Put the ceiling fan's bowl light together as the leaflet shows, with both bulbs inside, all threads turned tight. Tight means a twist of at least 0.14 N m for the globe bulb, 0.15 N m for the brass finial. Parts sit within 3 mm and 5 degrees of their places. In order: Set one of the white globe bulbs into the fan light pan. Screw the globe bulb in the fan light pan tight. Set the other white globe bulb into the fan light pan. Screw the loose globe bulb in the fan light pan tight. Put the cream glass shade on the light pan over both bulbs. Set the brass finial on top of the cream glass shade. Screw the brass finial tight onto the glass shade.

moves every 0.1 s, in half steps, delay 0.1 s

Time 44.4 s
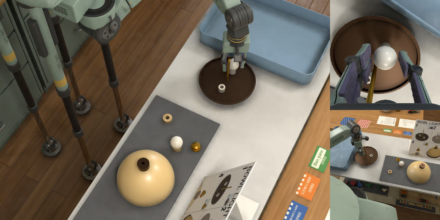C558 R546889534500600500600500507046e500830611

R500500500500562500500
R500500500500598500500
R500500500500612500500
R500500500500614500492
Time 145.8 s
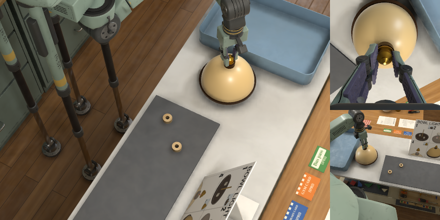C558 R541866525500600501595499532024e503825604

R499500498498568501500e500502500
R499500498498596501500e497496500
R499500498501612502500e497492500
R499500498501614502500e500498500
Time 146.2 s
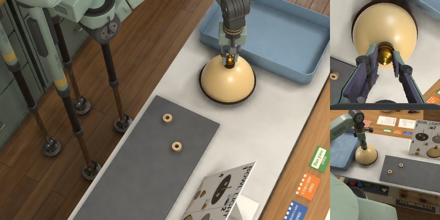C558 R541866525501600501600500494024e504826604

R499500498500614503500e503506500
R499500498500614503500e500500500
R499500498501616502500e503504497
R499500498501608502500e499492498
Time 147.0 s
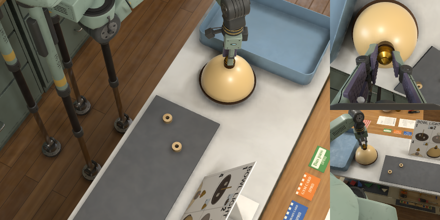C558 R541866525500600500496500400024e503825604

R497500500501538502500
R497500500501542502500e497490500
R497500500501568502500e494486499
R497500500501590502500
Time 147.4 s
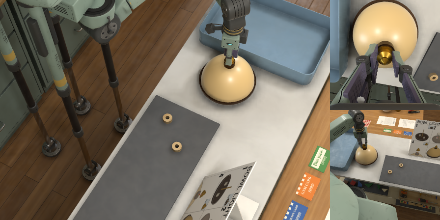C558 R541866525500600500468500405024e504826604

R497500500501572502500
R497500500500536500510
R497500500500502500500
R499500498500476500500
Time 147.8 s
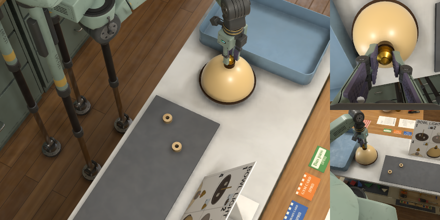C558 R541866525500600500429500430024e505828604

R500500500500438500500
R501500502500404500500
R501500502500388500500e482456500
R500500500500386500500
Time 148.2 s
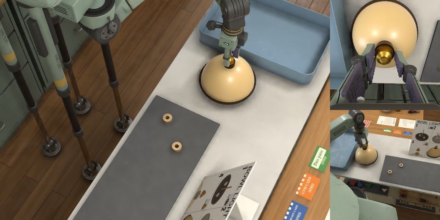C558 R541866525500600500462500407034e503825604

R500500500500384500500
R500500500500384500500e494486499
R500500500499384498500
R502500499499382498500e501504502
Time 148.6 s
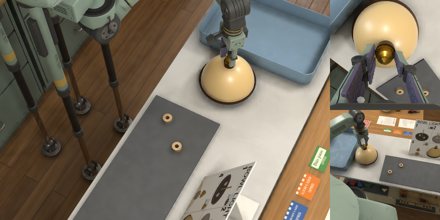C558 R541866525500600501542501409034e500817604

R501498502502384499500e500500500
R501500502500392500500e504510499
R500500500500416500500e501506502
R500500500500442500500
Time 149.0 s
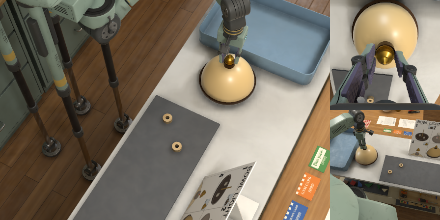C558 R541866525500600501595500470034e500817604

R500500500500458500500
R500500500500462500500
R500500500500462500500e501504502
R500500500500458500500e507516502
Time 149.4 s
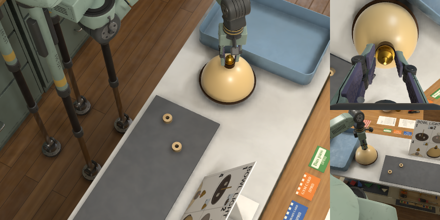C558 R541866525500600501600500506034e499816604

R500500500500432500500
R500500500502402499500e500500500
R498500501502388499500e498496501
R500502500499384498500e503506503
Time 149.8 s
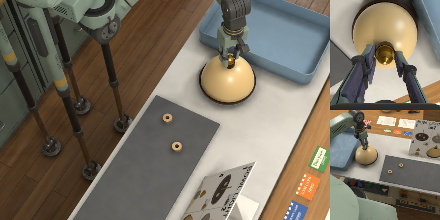C558 R541866525500600501586500552034e500817604

R501500502499386498500e500502503
R498500501500384500500e503508500
R498500501500384500500e500500500
R499500498500384500500e502504499
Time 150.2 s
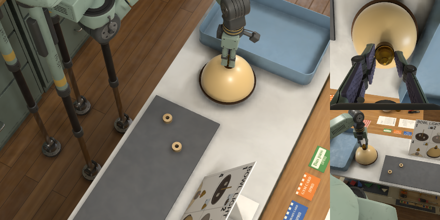C558 R541867525500600500530500596034e500817604

R500500500500384500500e499496498
R500500500500386500500e502502499
R500498500502382499500e500498500
R499500498500386500500e503504500
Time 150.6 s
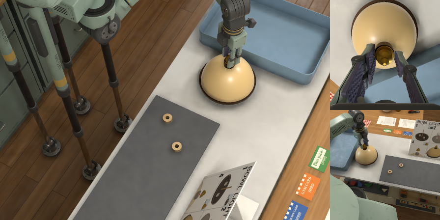C558 R541866525500600500440500580034e500817604

R499500498500382500500
R500500500500392500500e487474497
R500500500502432499500
R500500500500472500500
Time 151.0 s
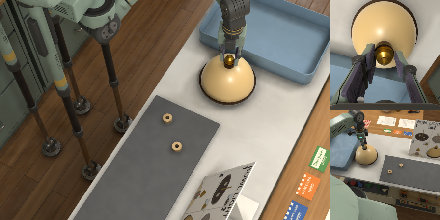C558 R541866525500600501401500512034e499815604

hold
hold
R500500500500512500482
R500500500500528500500
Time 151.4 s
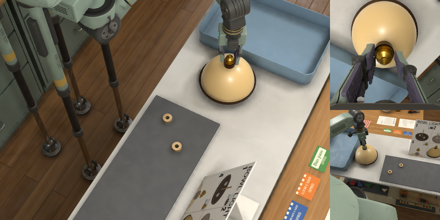C558 R541866525500600501400500499034e498814604

R500500500500560500500
R500500500500588500500
R499502498500602500500
R499502498500606500500
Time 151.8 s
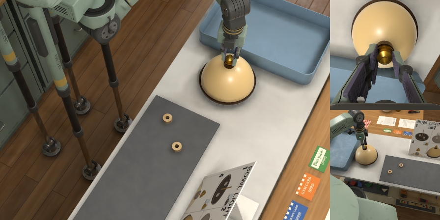C558 R541866525500600501407500537024e500817604

R499502498500606500500e518544500
R499502498498604501500
R499502498500606503500e506514501
R499502498498602501500
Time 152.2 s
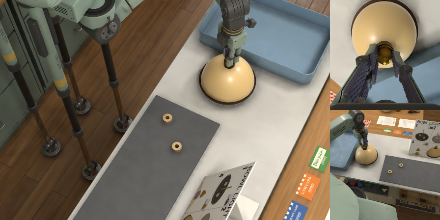C558 R541866525500600501458499591024e503826604

R499502498500580500500
R499502498500552500500
R499502498498538501500e500504503
R499502498498536501500e494490502
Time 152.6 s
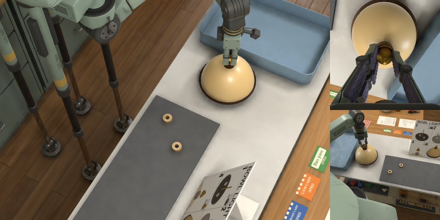C558 R541866525501600501514499599024e504827604

R499502498498534501500e491480502
R499502498498538501500
R499502498500562500500
R499502498501590502500e500500500
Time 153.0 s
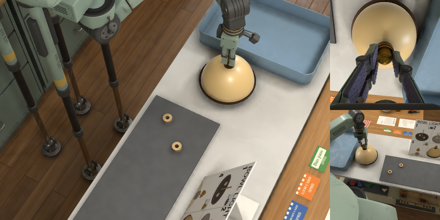C558 R541866525500600501539499592024e503825604

R499502498500604503500
R499502498500598503500e504512499
R499502498498572501500e503508500
R499502498498540501500e497494503
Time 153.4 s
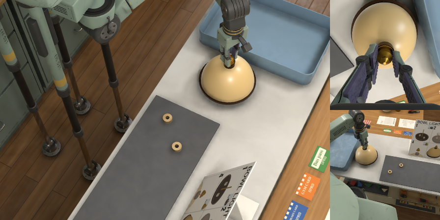C558 R541866525501600501588499547024e504827604

R499502498500522503500
R500502500500518503500e494488499
R499502498498518501500
R499502498500518500500
